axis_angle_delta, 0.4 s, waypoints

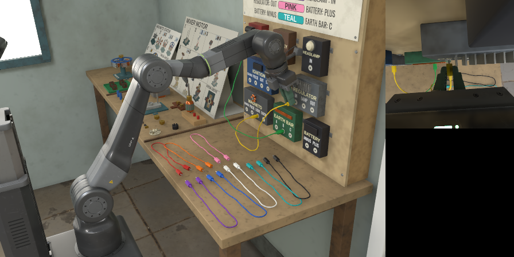R 750 -74 1042, 40 1 -91, 1 -100 0, 12. Base. Camera -46 -1096 1541, 36 83 -42, 91 -42 -6

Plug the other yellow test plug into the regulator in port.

position: 0.0 0.0 0.0; rotation: 0.07 -0.99 -0.09 0.3; gripper: 2.7
base: 0.0 0.0 0.0
